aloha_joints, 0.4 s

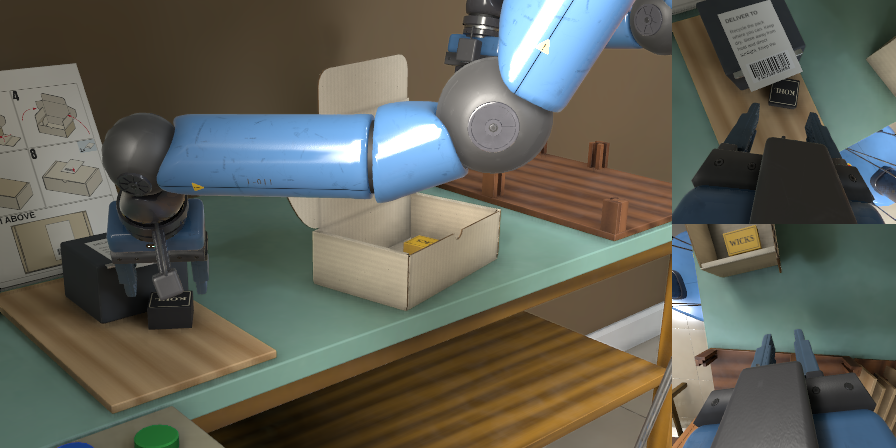R joints 12 31 74 15 -108 -100, 600 -265 172, -2 26 -97, 100 5 0, 30. L joints 31 20 68 36 -79 -79, 586 368 84, 44 -41 -80, -69 -72 0, 67. Torso joints 713. Base. Camera -181 964 466, 62 -72 -32, -76 -65 0
[0.539, 0.353, 1.186, 0.631, -1.383, -1.373, 0.71, 0.202, 0.538, 1.284, 0.267, -1.881, -1.745, 0.32, 0.713, 0.000, 0.000, 0.000]

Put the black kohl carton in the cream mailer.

[0.486, 0.409, 0.992, 0.647, -1.240, -1.414, 0.71, 0.203, 0.537, 1.285, 0.267, -1.882, -1.745, 0.32, 0.713, 0.000, 0.000, 0.000]
